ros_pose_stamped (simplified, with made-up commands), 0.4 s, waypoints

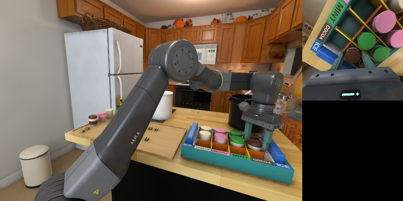R 686 -146 70, 0 0 -100, 24 97 0, 57. Base. Camera 66 -331 337, 56 80 -22, 82 -57 2
pose: {position: {x: 0.6862, y: -0.1455, z: 0.0695}, orientation: {x: -0.120, y: -0.993, z: -0.002, w: 0.002}}
gripper: {position: 0.0573}
base: {forward: 0.0000, left: 0.0000, turn_left: 0.000}

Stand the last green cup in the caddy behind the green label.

pose: {position: {x: 0.6741, y: -0.1176, z: 0.1148}, orientation: {x: -0.120, y: -0.993, z: -0.002, w: 0.001}}
base: {forward: 0.0000, left: -0.0001, turn_left: 0.000}
